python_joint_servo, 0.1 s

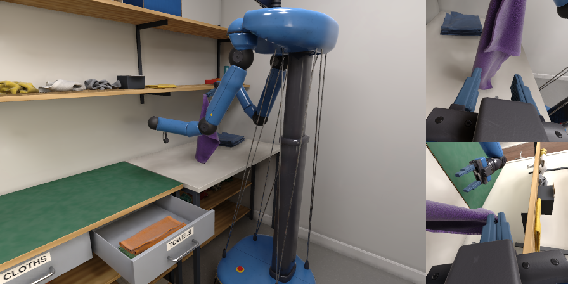R joints 6 12 130 66 -100 -127, 484 -57 1259, 31 87 -38, 13 35 93, 4. L joints 16 21 74 72 -114 -92, 516 135 1054, -13 -94 -31, -99 13 0, 50. Torso joints 796. Base. Camera -557 1258 1383, 59 -77 -25, -79 -61 1
right.servo_j([0.109, 0.217, 2.270, 1.157, -1.741, -2.214])
right.gripper.move(0.004)
left.servo_j([0.272, 0.362, 1.295, 1.261, -1.984, -1.613])
left.gripper.move(0.050)
torso.move(0.796)
base.move(0.000, 0.000, 0.000)

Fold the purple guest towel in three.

right.gripper.move(0.007)
